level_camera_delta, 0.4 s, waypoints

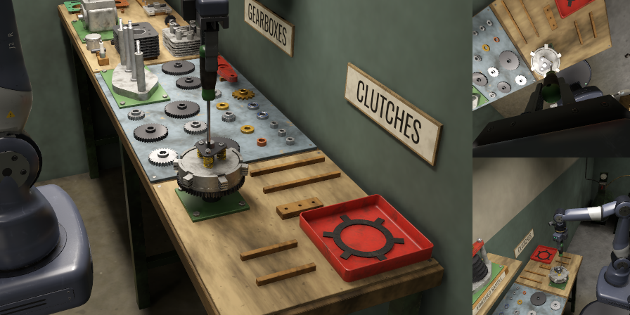R -46 402 1017, 0 100 -1, 22 -1 -98, 31. Base. Camera 715, 0 51 86, 100 0 0

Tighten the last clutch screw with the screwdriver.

R500500504500391501490
